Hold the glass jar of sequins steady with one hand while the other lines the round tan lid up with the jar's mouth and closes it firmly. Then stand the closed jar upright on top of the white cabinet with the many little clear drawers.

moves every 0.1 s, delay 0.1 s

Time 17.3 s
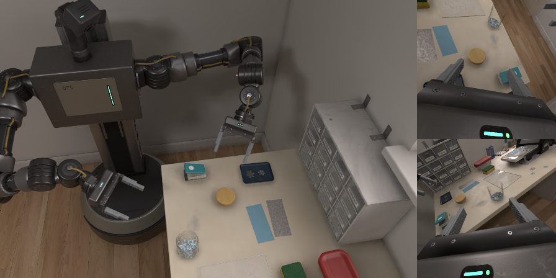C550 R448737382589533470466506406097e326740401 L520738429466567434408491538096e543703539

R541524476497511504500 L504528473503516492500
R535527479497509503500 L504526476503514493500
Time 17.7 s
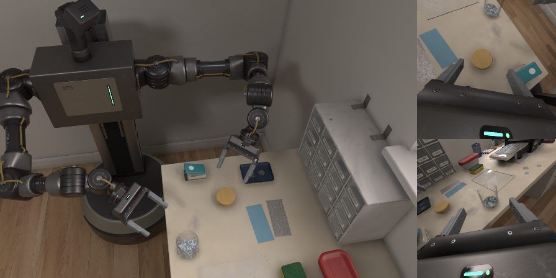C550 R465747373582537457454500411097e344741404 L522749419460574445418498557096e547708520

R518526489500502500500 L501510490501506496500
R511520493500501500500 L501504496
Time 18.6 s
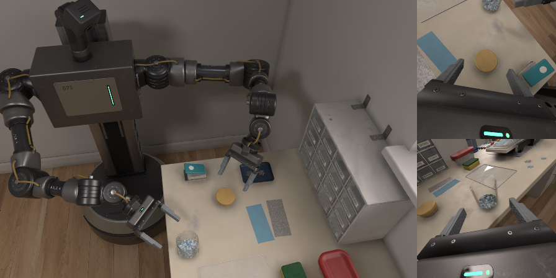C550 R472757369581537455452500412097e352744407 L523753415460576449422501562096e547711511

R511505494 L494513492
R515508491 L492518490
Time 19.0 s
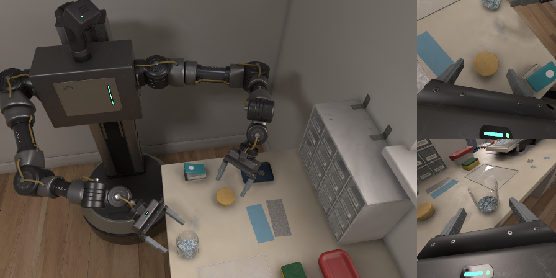C550 R477760366581538455452500412097e356743408 L520759412460576449422500562096e547713509

R521509489 L492519490
R519509490 L494515492
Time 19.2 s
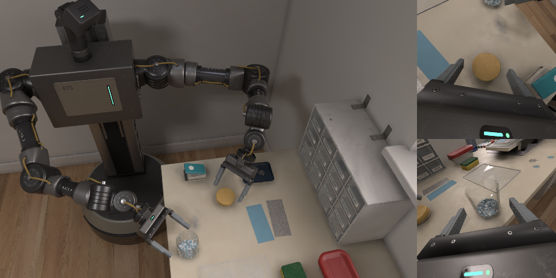C550 R481762364581537456452500412097e362742410 L518764410460576449422500562096e547714507

R515507492 L496510495
R512505494 L497506497
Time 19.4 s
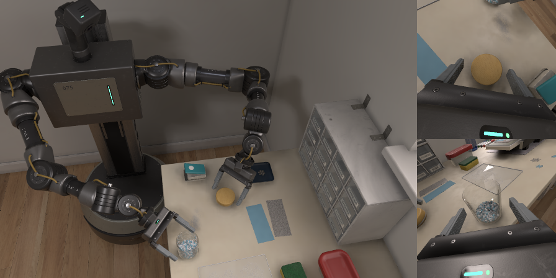C550 R485764362581537456452500412097e367741412 L517766408460576449422500563096e547716506

R508503496
R504502497
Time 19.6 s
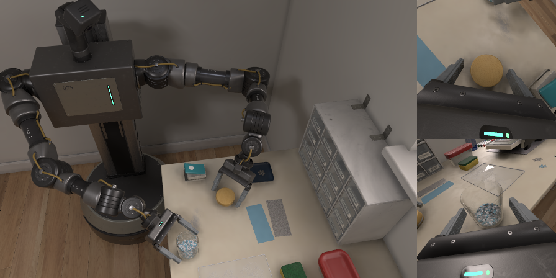C550 R487765361581538456452500412097e371739414 L517767408460576449422500562096e546716505

hold
R500500499
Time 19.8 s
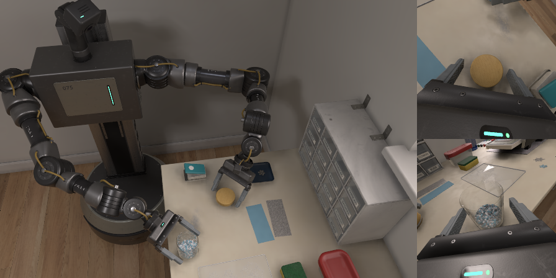C550 R488765360581537456452500412097e372739415 L517767408460576449422500562096e546716505

hold
R500499500500500500460 L500500500500500500460
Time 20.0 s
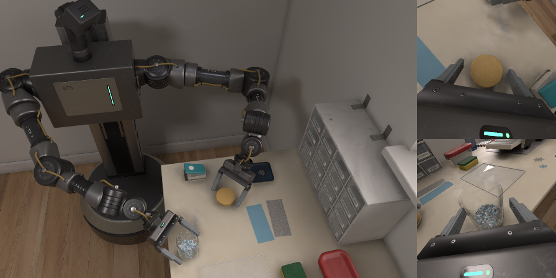C550 R488765360581537455452500412097e373739415 L517767408460576449422500562096e546716505

R500500501500500500460 L500500500500500500460
R499500500500500500460 L500500500500500500460
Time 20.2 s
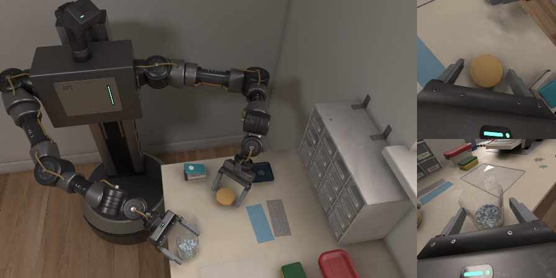C550 R488765360581537455452500412093e373738415 L517767408460576449422500562095e546716505

R499500500500500500460 L499500500500500500460
R500499500500500500460 L499500500500500500460
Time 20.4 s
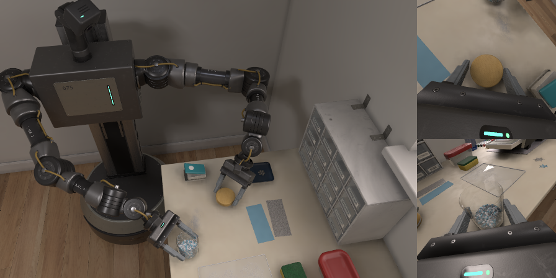C550 R488765360581538456452500412070e373739415 L517767408460576449422500562069e546716505

R500499500500500500490 L500500500500500500490
R500499500500500500490 L500500500500500500490
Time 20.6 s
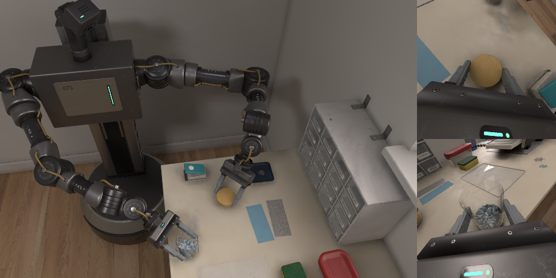C550 R488765360581538455452500412070e373739415 L517767408460576449422500562068e546716505

R500499500500500500490 L500500500500500500490
hold
hold
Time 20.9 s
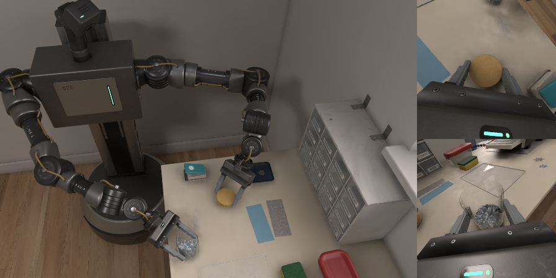C550 R488765360581538456452500412070e373738415 L517767408460576449422500562068e546716505

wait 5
R499499501
hold
R499499500
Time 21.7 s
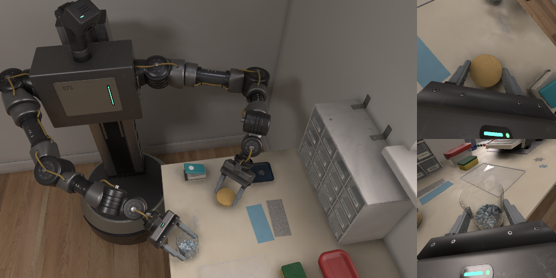C550 R488765360581538456452500412070e373738415 L517767408460576449422500562068e546716505

hold
hold
L499496500
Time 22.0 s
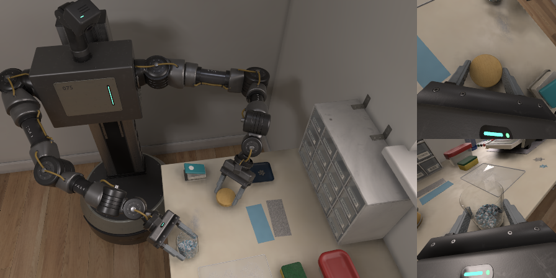C550 R488765360581538456452500412070e373738415 L517767408460576449422500562068e546716505

L499491499
L497483496
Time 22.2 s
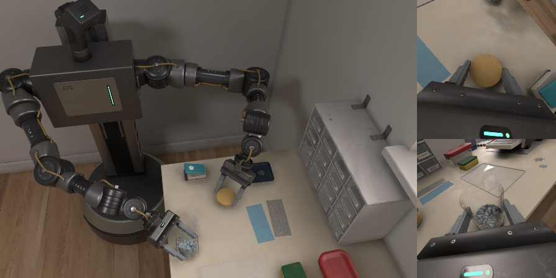C550 R488765360581538456452500412070e373738415 L517767408460576449422500562068e546716505

L493477491
L487472483e499494476
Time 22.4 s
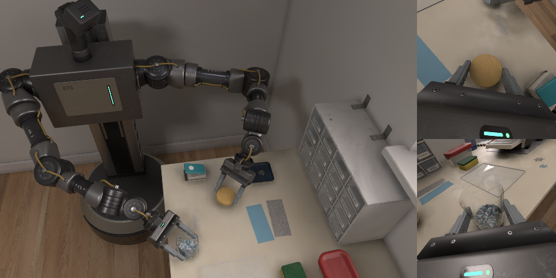C550 R488765360581538456452500412070e373738415 L517764407460576449422500562068e546716504

L482469474
L477469466
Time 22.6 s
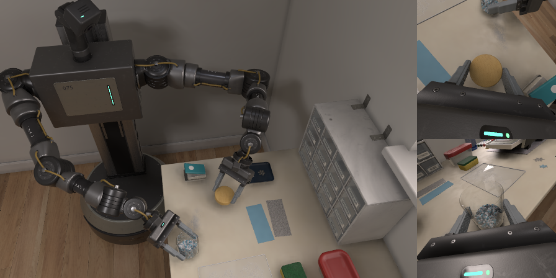C550 R488765360581538455452500412070e373738415 L514759404460576449422500562068e546715500

L473471462
L471473460e487487453
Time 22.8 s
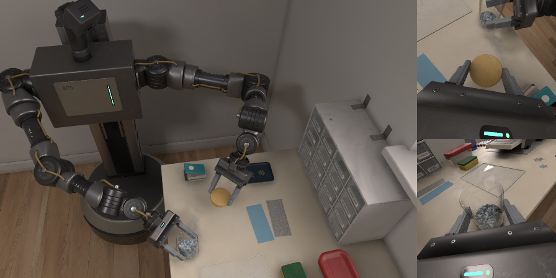C550 R488765360581538455452500412070e373738415 L510753398460576449422500563068e545714492

Re500500500 L471477459e485479456
L471483458e481480457
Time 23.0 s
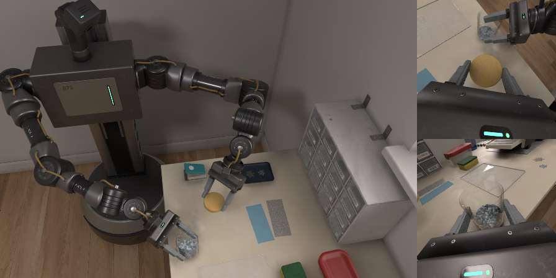C550 R488765360581538456452500412070e373738415 L504748390459576450422500563068e542712482

L471490457
L470497457
